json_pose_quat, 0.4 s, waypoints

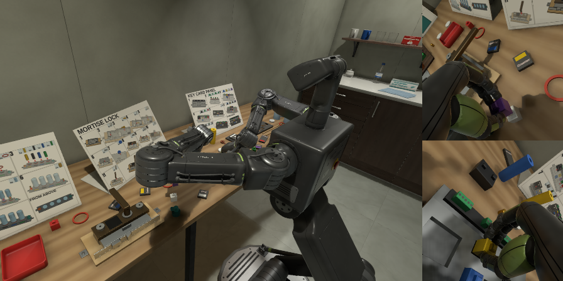R 368 -28 50, 2 -23 -97, 100 -2 2, 17, tips 15 32 124, 23 63 125, 6 64 125, -10 42 56, -22 41 51. L 385 297 106, 0 0 -100, -43 -90 0, 17, tips 16 -31 124, 23 -63 125, 6 -63 125, -10 -43 55, -22 -42 51. Base. Camera -194 728 703, 59 -64 -50, -71 -70 7
{"right": {"position": [0.368, -0.028, 0.050], "rotation": [0.089, 0.709, 0.696, -0.074], "gripper": 0.017, "thumb": [0.015, 0.032, 0.124], "index": [0.023, 0.063, 0.125], "middle": [0.006, 0.064, 0.125], "ring": [-0.010, 0.042, 0.056], "little": [-0.022, 0.041, 0.051]}, "left": {"position": [0.385, 0.297, 0.106], "rotation": [0.002, 0.975, -0.221, 0.000], "gripper": 0.017, "thumb": [0.016, -0.031, 0.124], "index": [0.023, -0.063, 0.125], "middle": [0.006, -0.063, 0.125], "ring": [-0.010, -0.043, 0.055], "little": [-0.022, -0.042, 0.051]}, "base": [0.000, 0.000, 0.000]}

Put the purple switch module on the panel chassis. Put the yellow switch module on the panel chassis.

{"right": {"position": [0.368, -0.028, 0.039], "rotation": [0.086, 0.709, 0.696, -0.069], "gripper": 0.002, "thumb": [0.017, 0.051, 0.117], "index": [0.022, 0.054, 0.122], "middle": [0.005, 0.054, 0.121], "ring": [-0.011, 0.042, 0.056], "little": [-0.021, 0.041, 0.051]}, "left": {"gripper": 0.002, "thumb": [0.017, -0.053, 0.116], "index": [0.022, -0.052, 0.122], "middle": [0.006, -0.053, 0.121], "ring": [-0.010, -0.044, 0.055]}}
